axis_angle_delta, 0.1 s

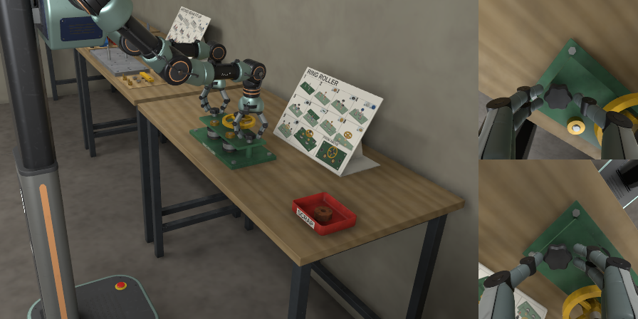R 598 -133 965, 0 0 -100, -77 64 0, 45, tips 0 -32 145, 12 31 147, -12 31 147. L 594 147 966, 0 0 -100, 59 -81 0, 45, tips 0 32 146, 12 -31 147, -12 -31 147. Base. Camera -240 -1551 1687, 44 78 -45, 88 -48 3

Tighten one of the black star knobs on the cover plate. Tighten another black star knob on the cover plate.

right position: 0.0 0.0 0.0; rotation: 0.00 0.00 1.00 0.8; gripper: 4.5; thumb: 0.0 0.0 0.0; index: 0.0 0.0 0.0; middle: 0.0 0.0 0.0
left position: 0.0 0.0 0.0; rotation: 0.12 0.04 0.99 0.4; gripper: 4.6; thumb: 0.0 0.0 0.0; index: 0.0 0.0 0.0; middle: 0.0 0.0 0.0
base: 0.0 0.0 0.0
